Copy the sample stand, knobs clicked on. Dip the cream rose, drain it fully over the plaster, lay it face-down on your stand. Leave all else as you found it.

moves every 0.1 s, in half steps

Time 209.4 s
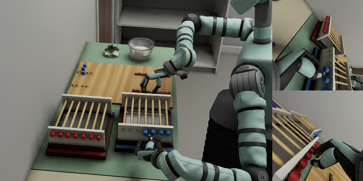C533 R524701555477596482403476497014t513526605i520552605m506553605e573658637 L519702485502501600574433499011t513477604i513443606m505464561e606711453

hold
Le506484487
Le515458469
Le517444460
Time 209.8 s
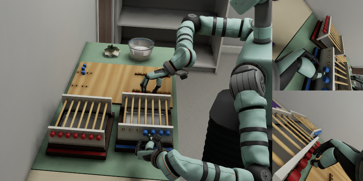C533 R524701555477596482403476497014t513526605i520552605m506553605e573658637 L519702485502500600574433499011t513477604i513443606m505464562e608706450

Le514446465
hold
hold
hold
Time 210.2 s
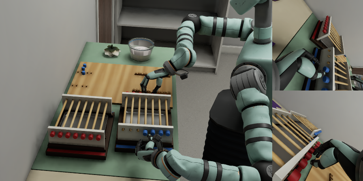C533 R524701555477596482403476497014t513526605i520552605m506553605e573659637 L519702485502500600574433499011t513477604i513443606m505464562e610699445

L502496502495502507500
L502494500490506512500
L504492499486508515500
L504492499483508517500
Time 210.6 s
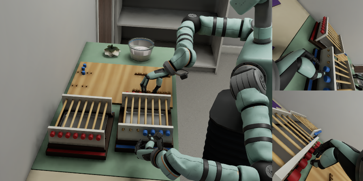C533 R524701555477596482403476497014t513526605i520552605m506553605e573659637 L519702484506507600579439500011t513477604i513443606m505464562e609700445

L504492499482508522500
L504492501480510524500
L506492501478510524500
L506490499478510524500
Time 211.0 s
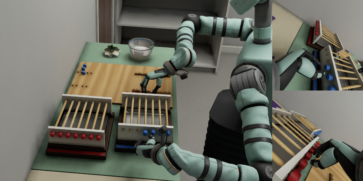C533 R524701555477596482403476497014t513526605i520552605m506553605e573659637 L520702484510524596589454503011t513477604i513443606m505464562e608700446

L504490499478510524500
L504492501478510524500
L506492501478510524500
L506490501478512524500
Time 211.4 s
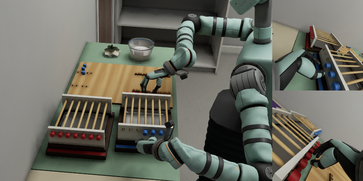C533 R524701555477596482403476497014t513526605i520552605m506553605e573659637 L520701484511543590596472502011t513477604i513443606m505464562e608702446

L506492501478512524500
L506492501478510524500
L506492501478510524500
L506492501478510524500
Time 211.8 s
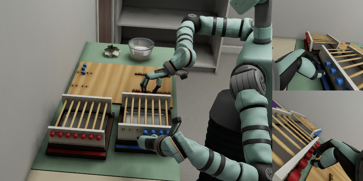C533 R524701555477596482403476497014t513526605i520552605m506553605e573659637 L521701483508560580599490497011t513477604i513443606m505464562e608703448

L506492501478510524500e494516511
L506492501478510524500e494518513
L506492501478512524500e496516511
L506492501478512524500e496516511
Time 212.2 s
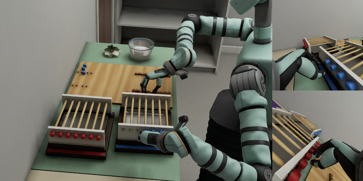C533 R524701555477596482403476497014t513526605i520552605m506553605e573659637 L522700483502573568599508489011t513477604i513443606m505464562e608707450

L508492501478510524500
L509492503480510524500
L507492503480510524500
L506494501478510524500
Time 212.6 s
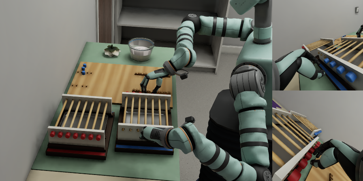C533 R524701555477596482403476497014t513526605i520552605m506553605e573659637 L522699483492583555595524479011t513477604i513443606m505464562e608710453

L507496503480510522500
L507496507483508517500
L507500517490506512500e495518517
L504504524495504507500e493520519
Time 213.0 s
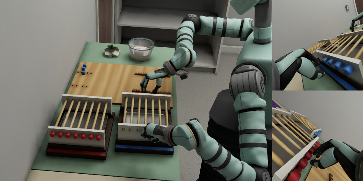C533 R524701555477596482403476497014t513526605i520552605m506553605e573659637 L523700484483588545589533469011t513477604i513443606m505464562e608714456

L503502516
L503498506
hold
hold
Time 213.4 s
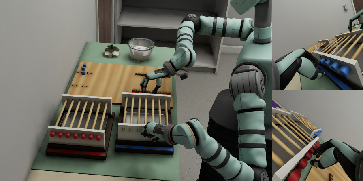C533 R524701555477596482403476497014t513526605i520552605m506553605e573658637 L523701486482588545589534468011t513477604i513443606m505464562e608715457

L502498502
L501498504
R502498498 L502496510
R503498493 L502496514
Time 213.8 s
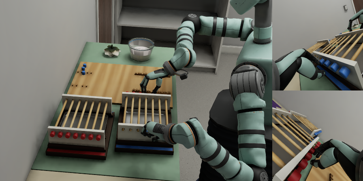C533 R524701555477596482403476497014t513526605i519551605m506553605e573659637 L523701487482588544589534468011t513477604i512445605m505464562e608716458

R504496491i500501500 L504496511
R504496489 L504496511
R504496487i502504501 L505496515
R505496485 L505498515i500497500
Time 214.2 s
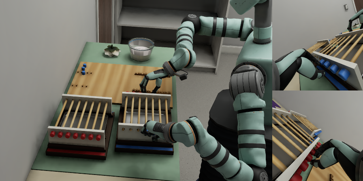C533 R523701554477596483403476498012t513526605i518549604m506553605e572659636 L523701488482588544589533469010t513477604i513447605m505464562e608716458

Ri502506502 L505498515
Ri503506502 Li500495501
Ri503507502
Ri504507502 Li500494501
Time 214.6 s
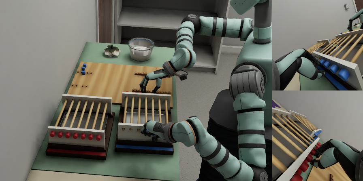C533 R523701554477596483403476499013t513526605i518550605m506553605e572658636 L523701488482588544589533470010t513477604i513446604m505464562e608716458

R506498489i505507501 L504498513i500494501
R503498495500498500500 L503498506500502500500i500493502
R503496506500500500500i505507501 L502494498
R503494516i505507502 L501484492i500493502
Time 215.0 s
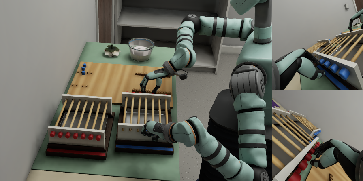C533 R524701555477596483403476499015t513526605i521554605m506553605e572658636 L523700487482588544589533470012t513477604i513442606m505463562e608715457

R502494520 L499472486500500500500t500502500i501493501
R503494516i501501500 L501452486i500498500e481472475
Ri497496499 L502434489i500502499
L503430493i500504499
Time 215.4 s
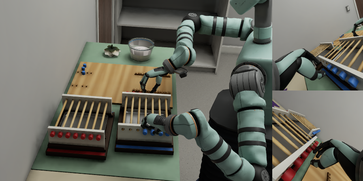C533 R524700558477596483403476498016t513526605i522556606m506553605e573658639 L522689484482588543589533470015t513479604i513440606m505463562e605709451

Ri497496500 L504436497
Ri499498500 L502450502
L502464502
L502480502
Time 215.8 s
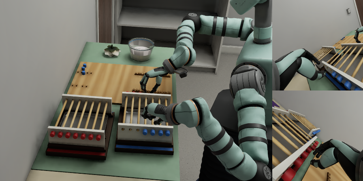C533 R524700558477596483403476498014t513526605i520553606m506553605e573658639 L522680484482588543589533470014t513479604i513441606m505464562e602700445

hold
hold
B501500499
B505497489
L502496502 B513493471
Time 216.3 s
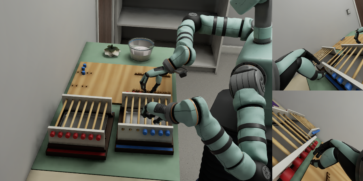C533 R523700559476596483403476500014t513526605i520553606m506553605e574658641 L521680485482588544589533469014t513479604i513441606m505464562e600699446

B520489456
B523488451
B521489455
B514492468
